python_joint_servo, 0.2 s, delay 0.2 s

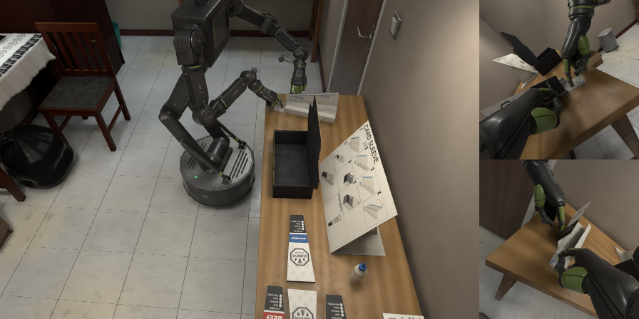R joints 14 23 -57 120 -5 -82 54, 363 -39 806, 2 3 -100, 99 15 3, 0, tips 33 78 94, 29 111 121, 5 40 64, -10 37 59, -22 37 54. L joints 44 38 -64 84 99 -47 -60, 467 85 813, 4 -22 -97, -17 96 -23, 0, tips 33 -78 95, 29 -107 122, 5 -40 64, -10 -38 59, -22 -38 54. Torso joints 463. Base. Camera 666 -1369 1901, -23 63 -74, 95 31 -3
right.servo_j([0.246, 0.405, -0.989, 2.086, -0.086, -1.431, 0.935])
right.gripper.move(0.000)
right.move_thumb(0.033, 0.078, 0.094)
right.move_index(0.029, 0.111, 0.121)
right.move_middle(0.005, 0.040, 0.064)
right.move_ring(-0.010, 0.037, 0.059)
right.move_little(-0.022, 0.037, 0.054)
left.servo_j([0.763, 0.672, -1.120, 1.462, 1.722, -0.817, -1.053])
left.gripper.move(0.000)
left.move_thumb(0.033, -0.078, 0.095)
left.move_index(0.029, -0.107, 0.122)
left.move_middle(0.005, -0.040, 0.064)
left.move_ring(-0.010, -0.038, 0.059)
left.move_little(-0.022, -0.038, 0.054)
torso.move(0.463)
base.move(0.000, 0.000, 0.000)

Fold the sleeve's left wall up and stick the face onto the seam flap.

right.servo_j([0.255, 0.396, -0.989, 2.059, -0.038, -1.461, 0.915])
right.move_thumb(0.033, 0.078, 0.095)
right.move_index(0.027, 0.089, 0.126)
right.move_middle(0.005, 0.040, 0.063)
right.move_ring(-0.010, 0.038, 0.059)
right.move_little(-0.022, 0.038, 0.054)
left.servo_j([0.759, 0.641, -1.122, 1.434, 1.777, -0.793, -1.098])
left.move_index(0.028, -0.111, 0.120)
torso.move(0.461)
